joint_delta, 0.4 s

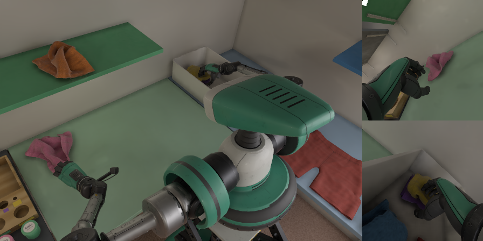R joints 75 69 -79 71 96 -25 -12, 643 -473 55, 25 4 -97, 96 10 25, 59, tips 15 12 124, 21 87 125, 4 84 125, -13 82 122, -28 84 109. L joints -2 97 -28 123 -27 -48 124, 508 405 68, 57 12 -81, -79 -19 -58, 39, tips 15 -19 124, 21 -74 126, 4 -74 126, -13 -74 122, -28 -77 109. Torso joints 213. Base. Camera -160 515 1015, 48 -50 -72, -65 -76 9

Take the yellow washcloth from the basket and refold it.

R517527506536477476529501t500498500i500497500m500500500r500502500l500502499 L500500500500500500500501t500500500i500501500m500500500r500500500l500500500 B500500500
